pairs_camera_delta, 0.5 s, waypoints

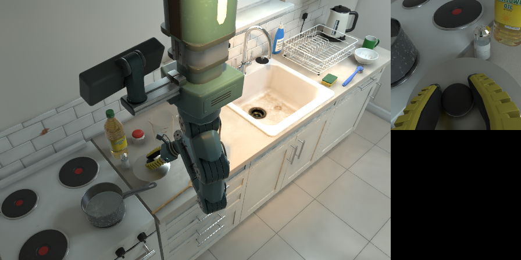R -208 143 1430, -81 43 39, -2 -70 72, 34. Base. Camera 2119, 0 -72 -70

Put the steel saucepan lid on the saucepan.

position x=-26 y=-34 z=-72 rotation rx=+0.1 ry=-2.8 rz=-2.3 grip=-9 | base forward=+0 left=+0 turn_left=+0.0
